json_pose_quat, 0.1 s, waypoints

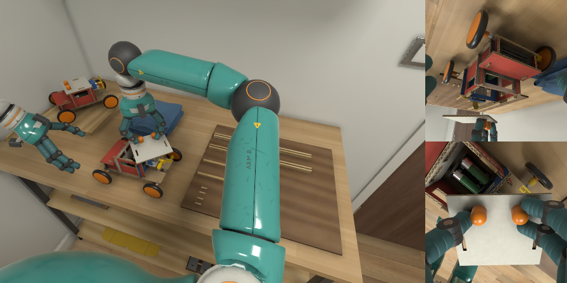R 511 -4 165, 0 0 -100, 49 -87 0, 44, tips 0 -31 145, 12 32 146, -12 28 146. L 476 195 139, 14 -55 -82, 97 25 0, 120, tips 0 69 145, 12 -68 147, -12 -68 146. Base. Camera 40 -194 621, 71 -1 -71, 2 -100 3
{"right": {"position": [0.511, -0.004, 0.165], "rotation": [0.001, 0.967, 0.256, -0.001], "gripper": 0.044, "thumb": [0.000, -0.031, 0.145], "index": [0.012, 0.032, 0.146], "middle": [-0.012, 0.028, 0.146]}, "left": {"position": [0.476, 0.195, 0.139], "rotation": [0.236, 0.583, 0.756, -0.183], "gripper": 0.120, "thumb": [0.000, 0.069, 0.145], "index": [0.012, -0.068, 0.147], "middle": [-0.012, -0.068, 0.146]}, "base": [0.000, 0.000, 0.000]}

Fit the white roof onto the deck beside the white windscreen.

{"right": {"position": [0.513, 0.034, 0.157], "rotation": [0.001, 0.901, 0.435, 0.000], "gripper": 0.030, "thumb": [0.000, -0.020, 0.143], "index": [0.012, 0.022, 0.145], "middle": [-0.012, 0.022, 0.145]}, "left": {"position": [0.477, 0.196, 0.139], "rotation": [0.236, 0.585, 0.753, -0.184], "gripper": 0.119, "index": [0.012, -0.068, 0.146]}, "base": [0.000, 0.001, 0.000]}
